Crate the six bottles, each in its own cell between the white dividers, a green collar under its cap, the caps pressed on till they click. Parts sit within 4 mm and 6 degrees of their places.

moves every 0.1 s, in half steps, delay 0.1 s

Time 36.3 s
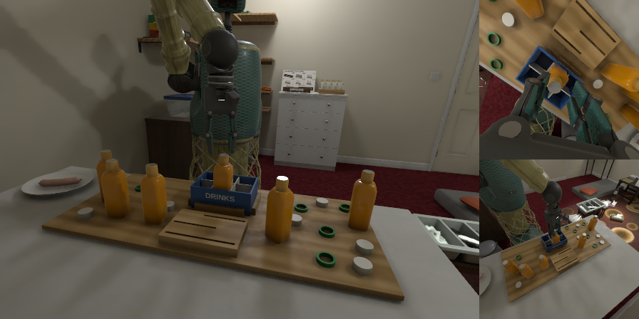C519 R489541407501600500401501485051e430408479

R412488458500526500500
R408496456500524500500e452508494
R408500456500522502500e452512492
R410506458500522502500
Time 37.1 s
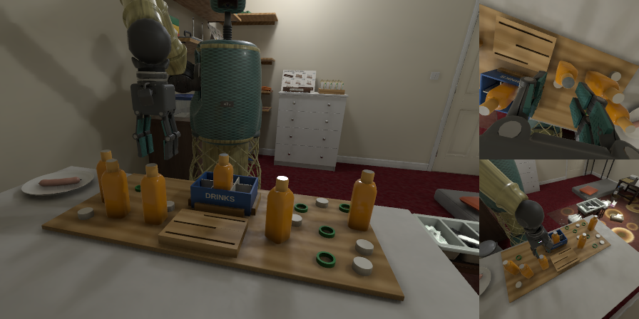C519 R452541389501600501402500519052e414411478

R488506495
hold
hold
hold
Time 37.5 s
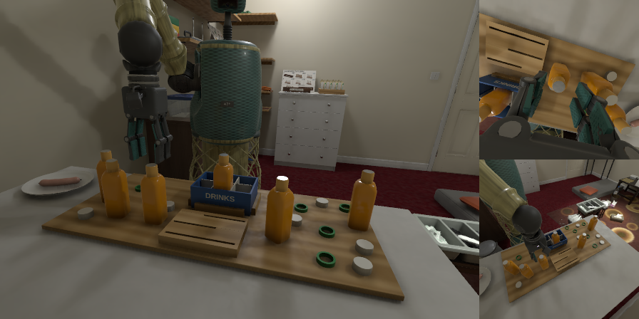C519 R450542388500600501402500522052e413412477

R502510500
R502522502
R502532502
R500536500
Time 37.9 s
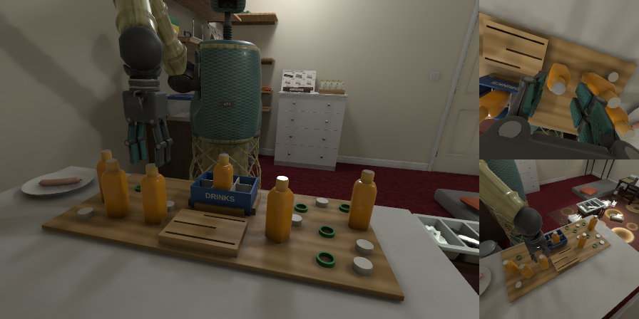C519 R450545388500600501402499522052e414413476

R500528500
R502518500
R502508502
hold
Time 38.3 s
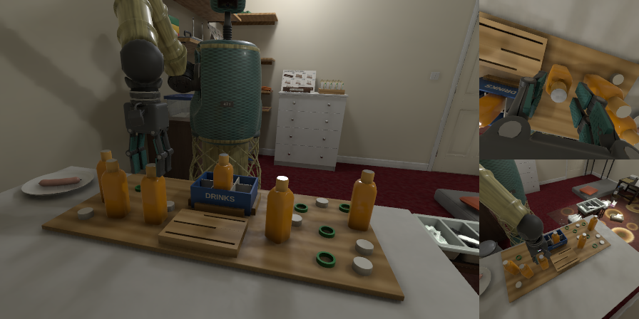C519 R450551388500600501402499521052e415416473

R500500500
R500500500500500500460
R500500500500500500460
R500500500500500500460
R500500502500500500469
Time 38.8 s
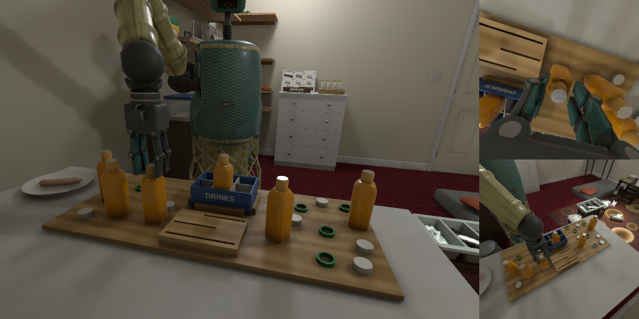C519 R450551388500600500402499521024e415416473

hold
hold
hold
hold
R502476502e490492508
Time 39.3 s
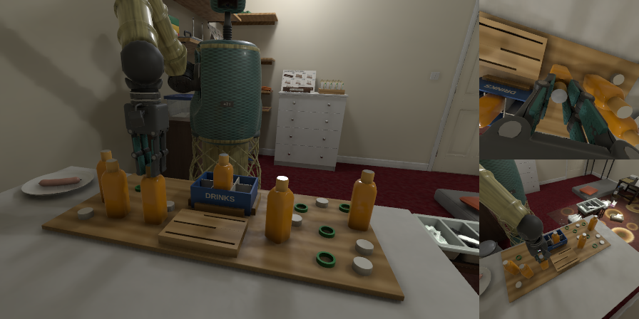C519 R450551388500600500402500521024e415416473

R508452504
R521424515500502500500
R537408528
R548404536500502500500
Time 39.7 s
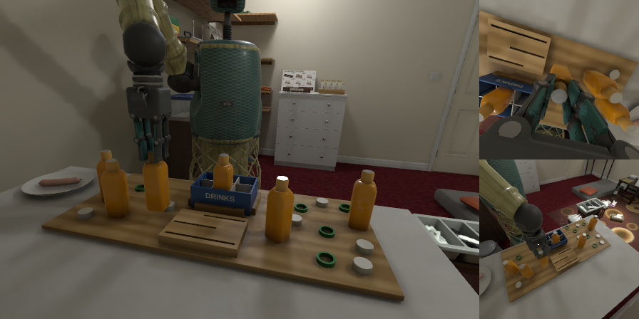C519 R452540391500600501403500522024e414411477

R552410538500502500500
R556418541e518456549
R560420543500502500500e518458549
R564422547
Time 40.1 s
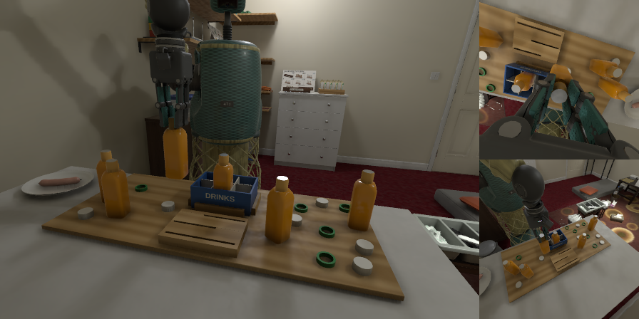C519 R464522399500600501403499523024e418400488

R568428549
R572438553500502500500
R576452556
R576478556500502500500
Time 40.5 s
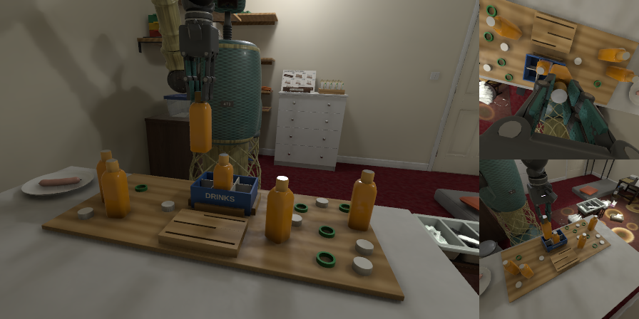C519 R478508410500600500403500525024e425392499

R572508553e539490518
R556548541
R539578528502502498500
R521592515
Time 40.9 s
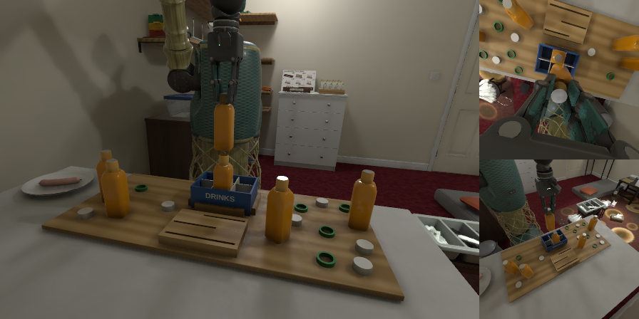C519 R492513420499600500403499525024e434389503

R510588508
R504568504
R500544502
R500518500
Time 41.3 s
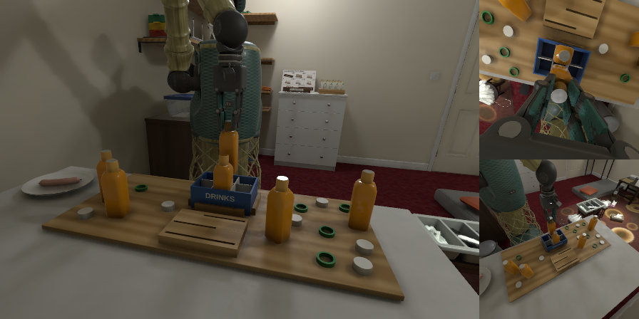C519 R494531421500600501404500526024e441395496

R500504500
hold
hold
R502504500498500500500
R502510500498502502500e506504496
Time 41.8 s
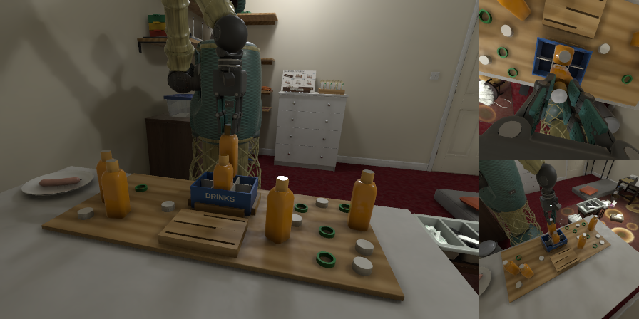C519 R494531421500600501404500526024e441395495

R502516500
R500518500
R500522500
R500522502
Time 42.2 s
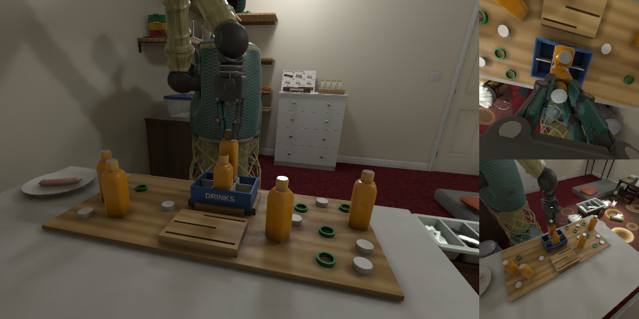C519 R494536421499600500404499527024e443397494

R500526502
R500530500
R500532500
R500532500
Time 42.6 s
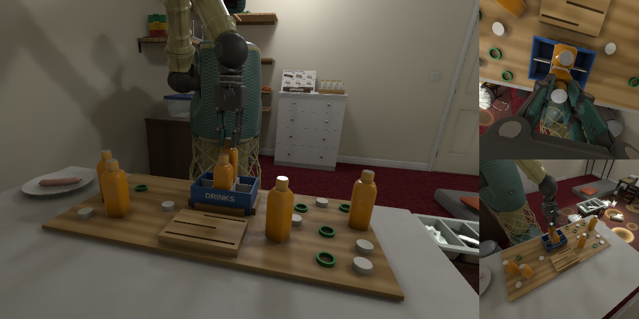C519 R494542421499600500404499527024e445399491

R500532502
R500530502
R500520502
R500510500500500500512
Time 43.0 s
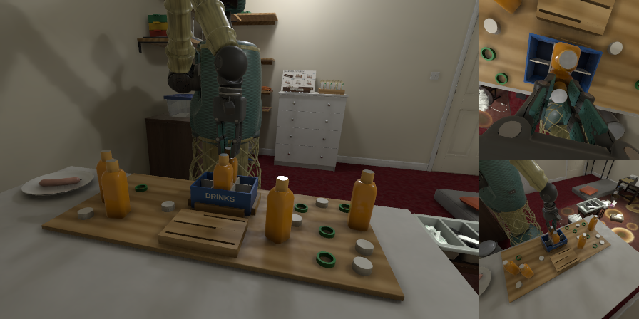C519 R494549421499600500404499527024e447402487

hold
hold
hold
R502500502
hold
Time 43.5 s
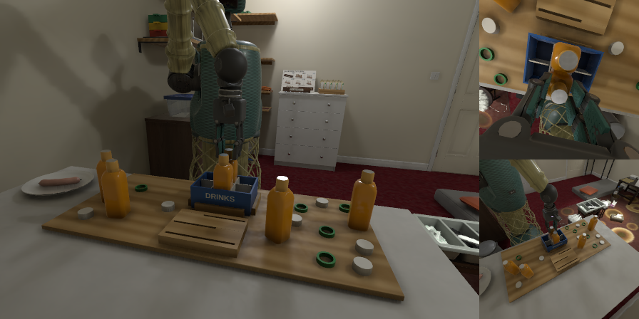C519 R494550421499600500404499527036e448403487

hold
hold
R500476500
R502454496500500500516
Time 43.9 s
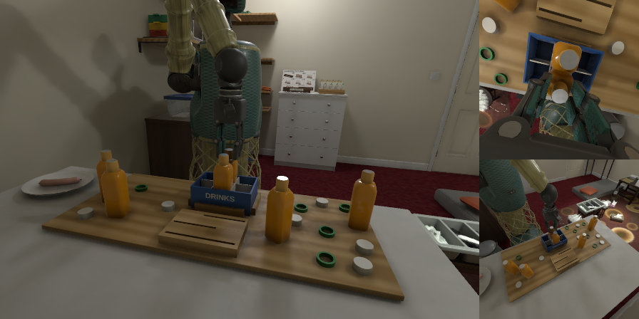C519 R494549421499600500404499527036e448403487

R513448479500498500500
R528458457500496500500e494506490
R545474430
R556486414500498500500
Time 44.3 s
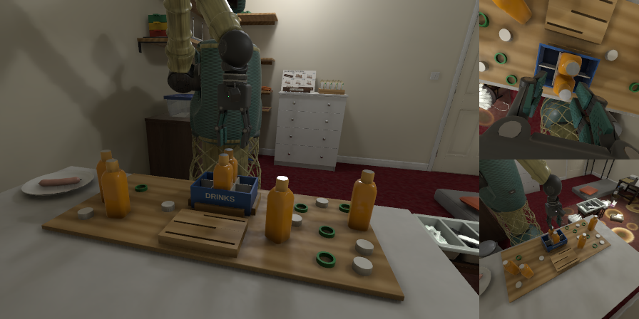C519 R499539415499600500403499525052e446401488

R560494409
R560498407500498498500
R560504407500496498500
R560508407e537576446
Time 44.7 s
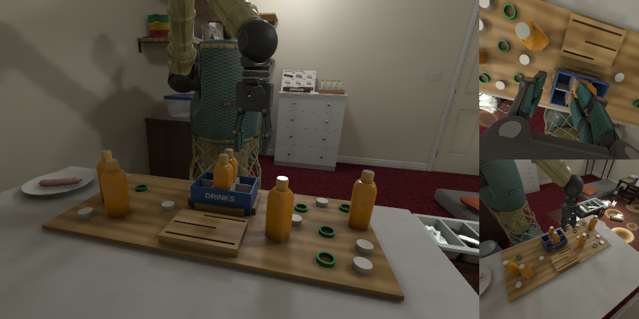C519 R511538395500600501403499524052e453412478

R558512411498498500500e538580448
R554514418498498500500
R541514438
R526512461
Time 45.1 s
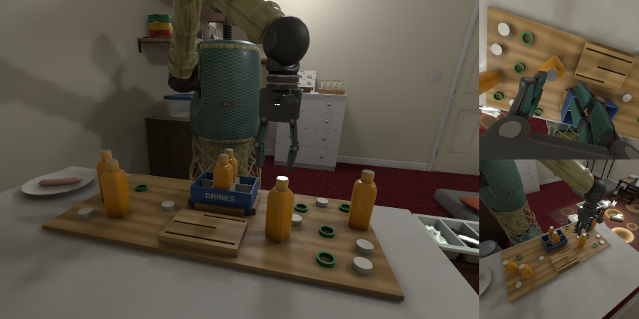C519 R523540377499600501402499522052e462430467

R511506482
R502502496
hold
hold
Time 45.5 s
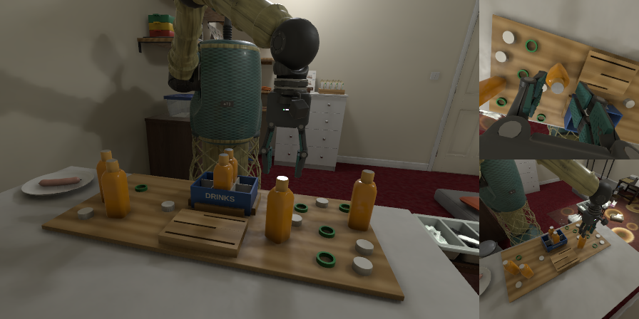C519 R525542373500600501402499522052e465435464

R502512502
R504524506
R504534506500498500500
R502534502
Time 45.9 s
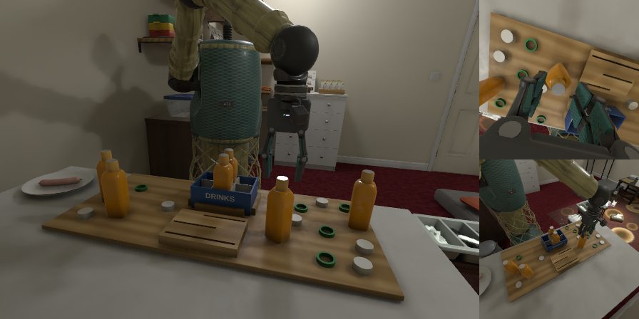C519 R526545374500600500402500522052e465436464

R500528500
R500520500
hold
hold
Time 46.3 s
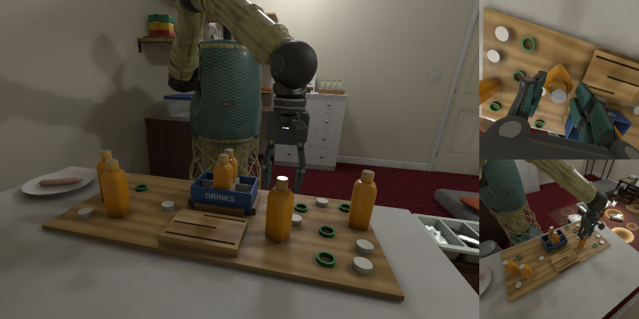C519 R526551374500600501402499521052e466439463

hold
R500500500500500500460
R500500500500500500460
R500500502500500500460
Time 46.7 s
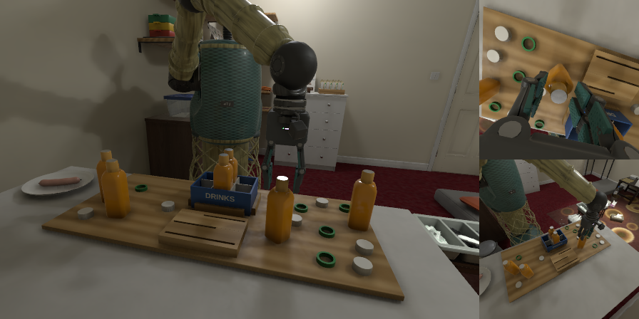C519 R526551374500600500402500521040e466439462

R500500502500500500471
hold
hold
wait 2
R500474500500498500500
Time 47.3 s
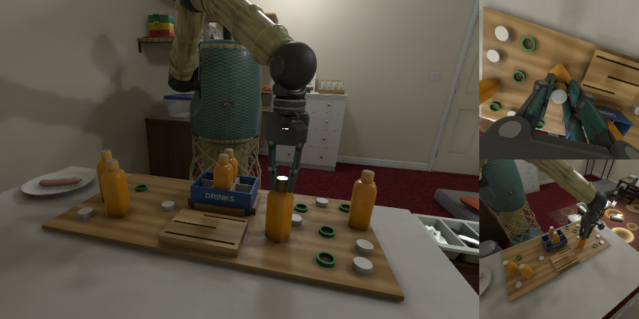C519 R526551374500600500402500521025e466439463

R498446504500492500500
R487414517500480500500
R476402535500470500500e451430530
R461414556500464500500
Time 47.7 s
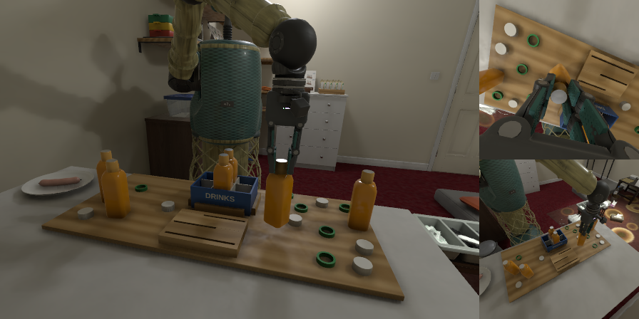C519 R524539376500600500401500511025e464433465

R449440574500462500500
R442466585502460500500
R442484587502460500500
R446502578502462500500
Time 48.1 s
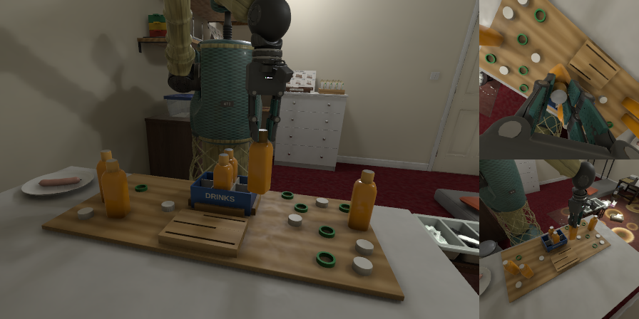C519 R513528392500600500402500483025e449415474

R455510564502466500500e439474517
R470514545502476500500e456490506
R485512525502486500500
R493508512
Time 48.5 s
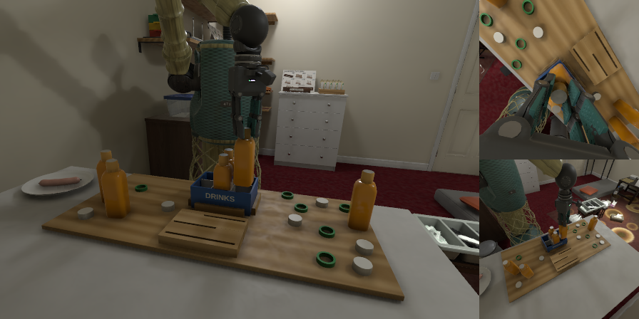C519 R505530404500600500408500462025e437409479

R498502504500498500500
hold
hold
R500502500500498502500
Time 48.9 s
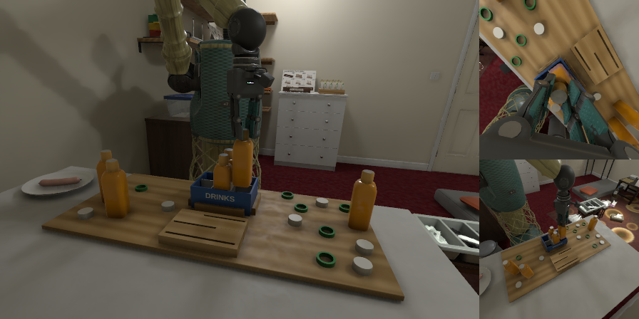C519 R504531405500600500408500460025e436409479

R500508498502498504500
R500516498
R500520500
R500522502
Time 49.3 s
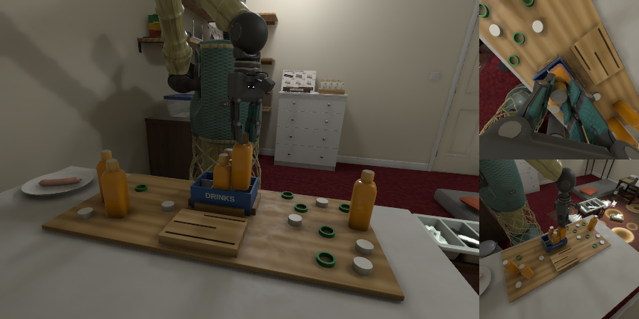C519 R504534405498600501409499459025e437410478

R500522502
R500526500
R500530500
R500532502
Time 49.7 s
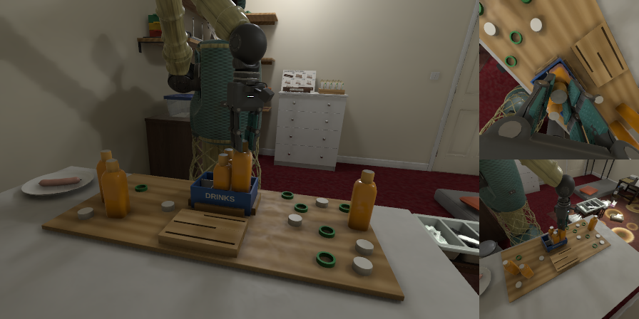C519 R504541405499600501409499459025e439413475

R500532502
R500532500
R500530500
R502520500
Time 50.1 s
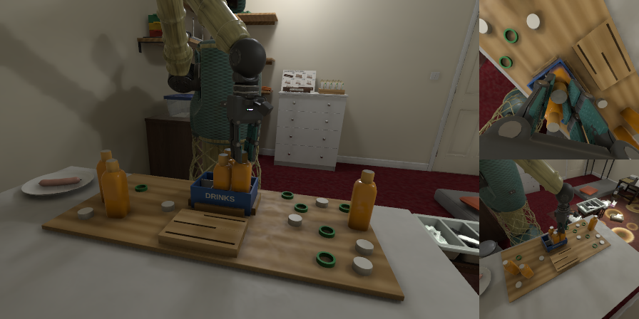C519 R504547405499600501409499459025e440415474

R502510502498498500511
hold
R500498502500500500500
hold
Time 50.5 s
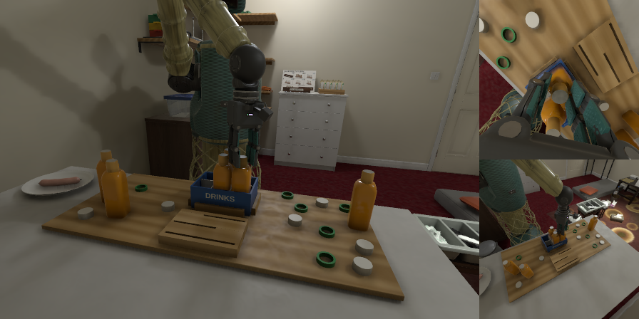C519 R504549405499600500409499459036e441416473

hold
R500500500
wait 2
R500480500e490494504
R498460500500502500500e483484511
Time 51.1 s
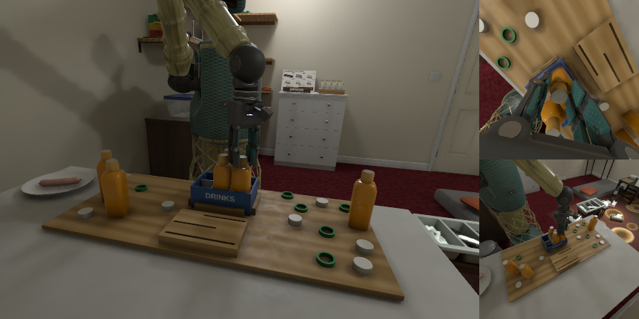C519 R504549405499600501409499459036e441416473

R490454500500508500500
R476464499500516500516
R446474494500522500500
R416478488500526500500
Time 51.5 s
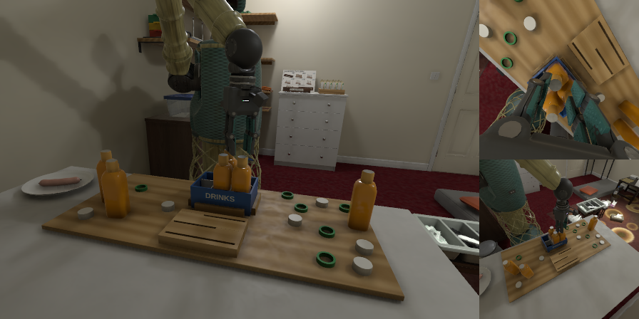C519 R501541405499600501406499467042e438412476

R398484487500524500500
R394490487500522500500e435488513
R397496485500520500500
R397498485500518500500
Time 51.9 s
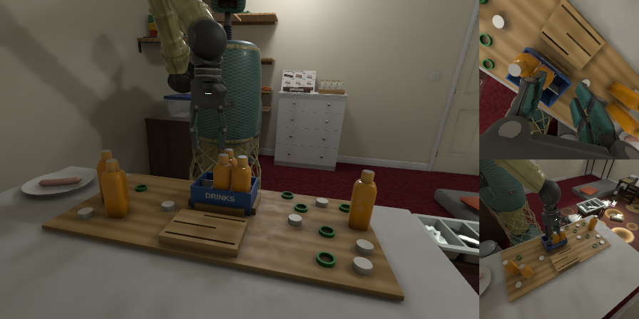C519 R479538402499600501401499484052e427408480

R397500485500518500500
R398500487500518500500
R396504487500516502500e446500508
R396506487500518502500
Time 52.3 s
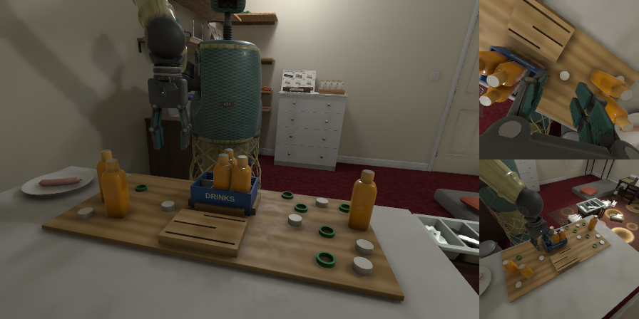C519 R457538399500600501400500497052e414407482

R396506487500520502500
R398506487500520500500
R404508488500520500500
R412512488500522502500e462510504
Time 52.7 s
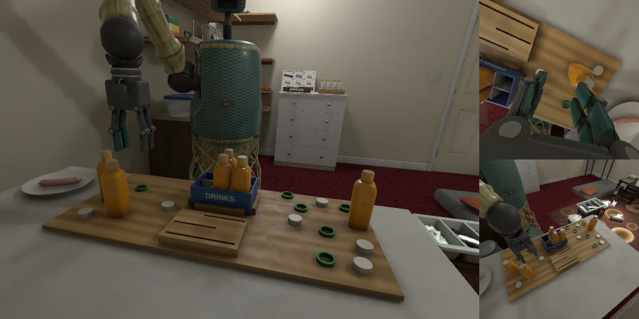C519 R435539396501600501401500511052e403407484

R436512491500516502500e472508501
R460510494500508502500
R484504497
hold
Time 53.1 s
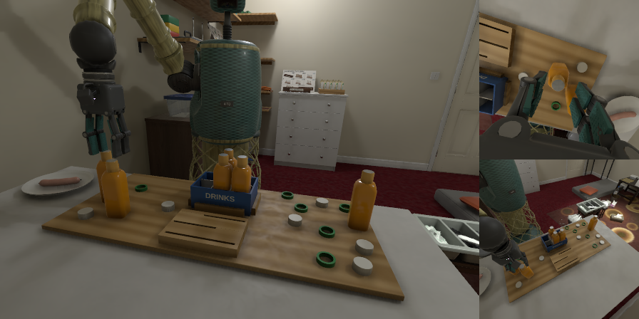C519 R422542394500600501402500521052e396409484

hold
hold
R502510500
R506524498
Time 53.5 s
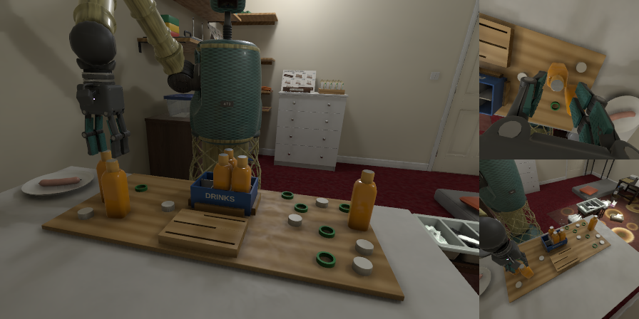C519 R422542394500600501402499521052e396409484

R506534498
R504536498
R500528500
R500518500
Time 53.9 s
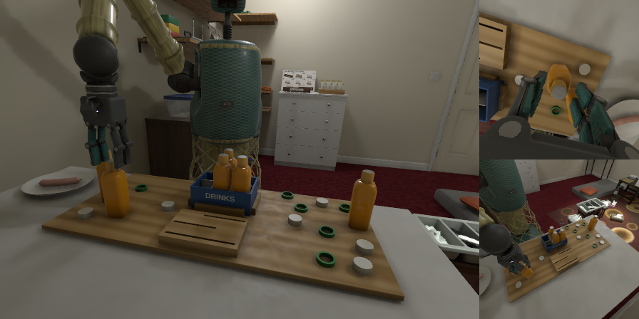C519 R423549394499600501402499521052e398412481

R500510500
hold
hold
R500498502500500498460
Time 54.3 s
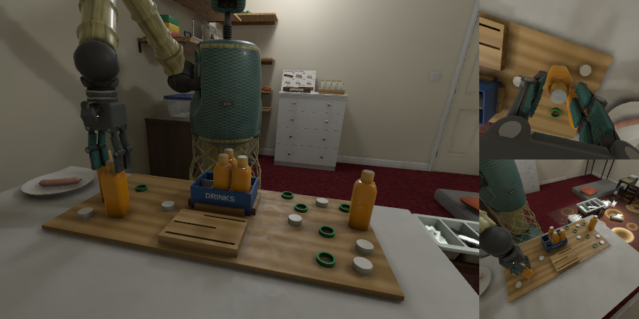C519 R423551394499600501402499521052e398413479

R500498502500500498460
R500500500500500500460
R502500500500500500462
hold
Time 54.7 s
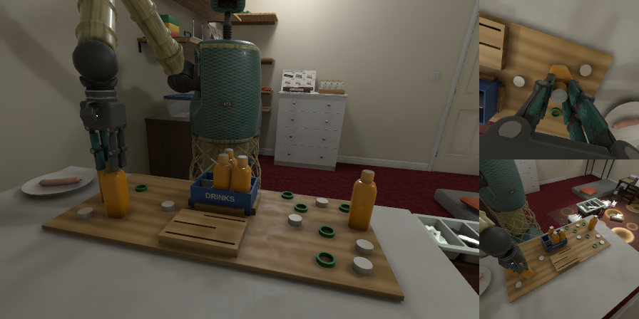C519 R423551394500600501402500521024e397413479

hold
hold
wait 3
R504478502500502500500
R512456505500504500500
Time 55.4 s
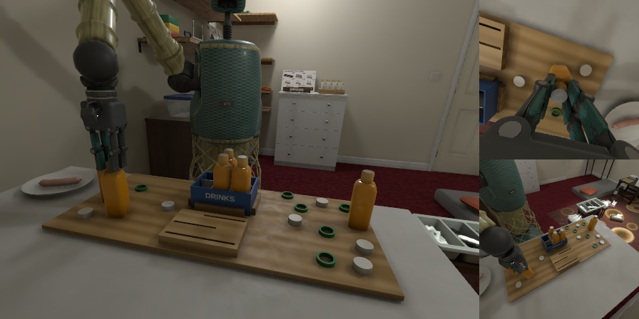C519 R423551394500600501402500521024e397413479

R540436512498506500500e519466529
R567432521498508500500e537460532
R587438526500510500500e553460528
R597450528502508500500e561464525
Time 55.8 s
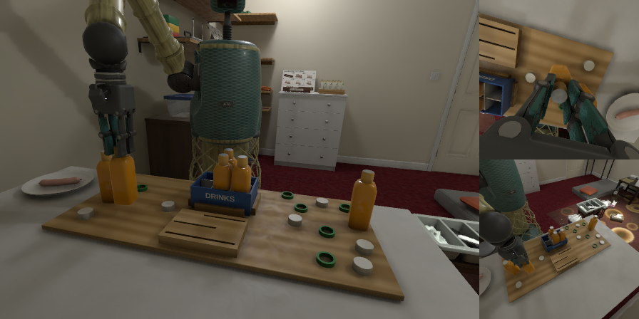C519 R431540396500600500403500525024e402406485

R601460531500508500500e563468521
R603464533500508500500e563472521
R603470533500508500500e565478519
R605478533500506500500e567482515
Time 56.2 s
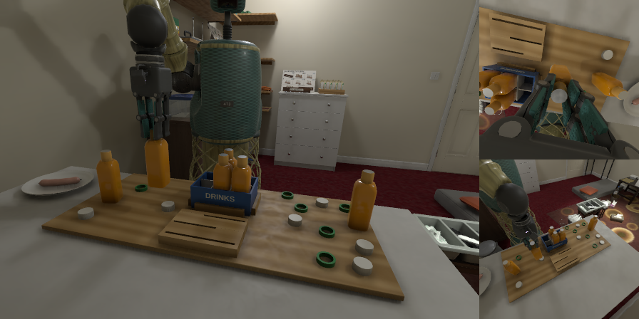C519 R455530404500600500405500532024e419398491

R601488531500508500500
R593498528500508498500
R567510521500506498500
R536518512
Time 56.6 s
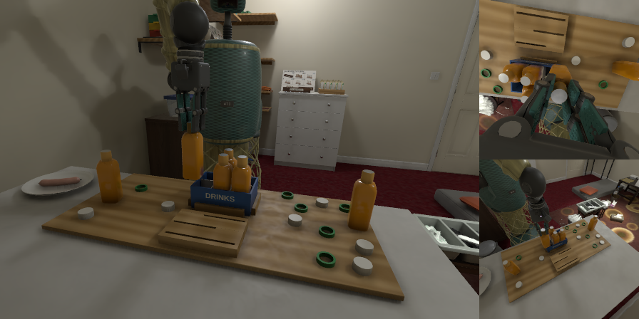C519 R473528409500600500407500537024e430396493

R512514505
hold
hold
R502498500
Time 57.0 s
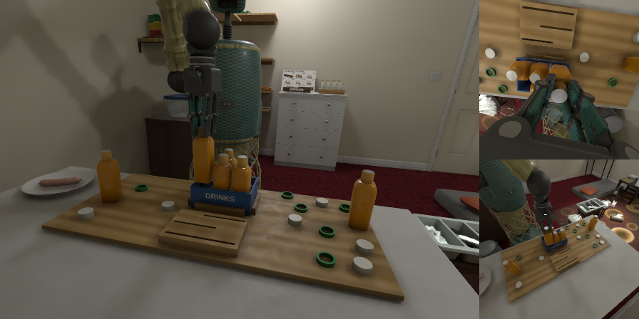C519 R478531411500600500408500538024e434397492

hold
hold
R500502502500502500500
R502508504
